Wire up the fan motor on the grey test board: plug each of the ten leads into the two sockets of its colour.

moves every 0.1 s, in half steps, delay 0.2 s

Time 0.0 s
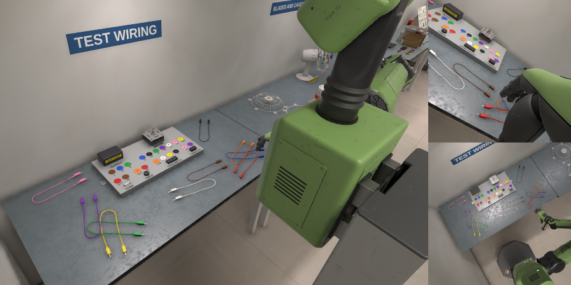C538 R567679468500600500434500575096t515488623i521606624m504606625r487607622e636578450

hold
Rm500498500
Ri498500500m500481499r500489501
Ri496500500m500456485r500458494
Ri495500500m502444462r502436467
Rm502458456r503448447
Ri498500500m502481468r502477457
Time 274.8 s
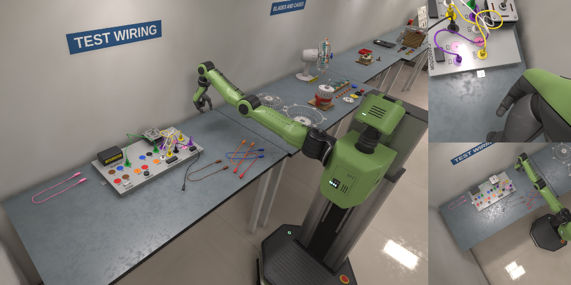C538 R507698582555584499416555504015t515526624i515567625m507544574r490540566e552665539

R495498495
hold
hold
hold
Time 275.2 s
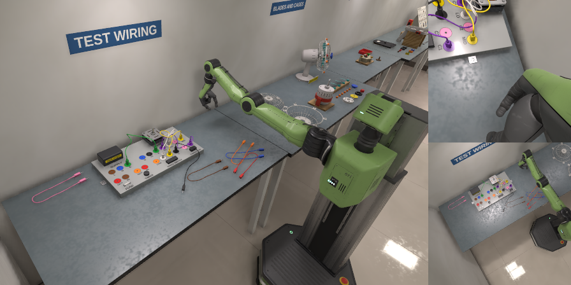C538 R512697589555584497417555508015t515526624i515567625m507544575r490540566e557665546

R498500500500502500500
R492500492507508498500
R481500485514516493500
R471502476523524491500
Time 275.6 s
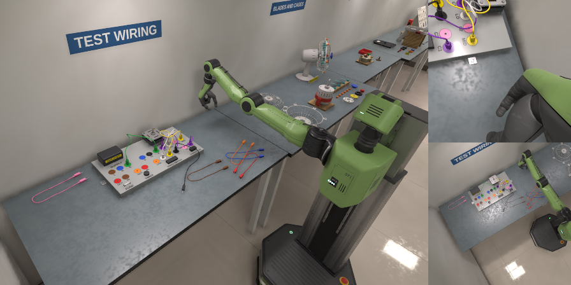C538 R511697588555584497417555510015t515526624i515567625m507544575r490540566e556665545

R462506470529530493500
R458510471532532498500
R455516472535532500500
R454520476537528507500
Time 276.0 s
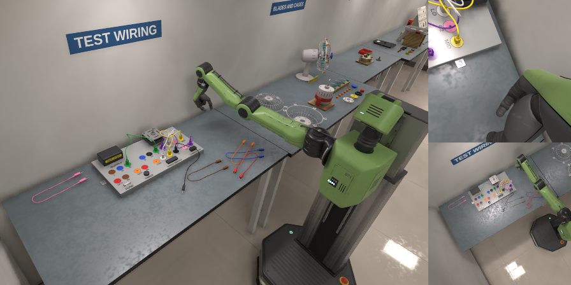C538 R504698583559581500424555535015t515526624i515567625m507544575r490540566e552669541

R451520482540524512500
R450516488540520520500
R447510491543516527500
R442502494541510535500
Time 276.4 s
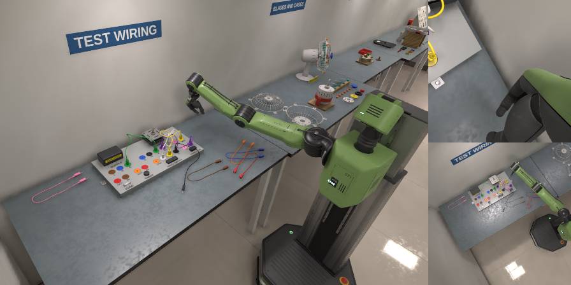C538 R493703579555583513432535564015t515526624i515567625m507544575r490540566e548677536

R438494493539502541500
R435490488537494542500
R434490482535488544500
R433490471528480544500
